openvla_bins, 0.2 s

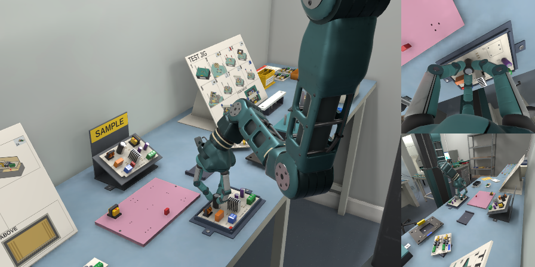R 41 163 1123, 2 90 44, 100 -1 -3, 17, tips 0 -15 152, 14 8 152, -16 9 151. Base. Camera 692, 0 -90 -44

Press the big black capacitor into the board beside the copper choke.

128 127 128 128 128 128 31 128 125 129 131 130 129 125 129 129 128 128 128
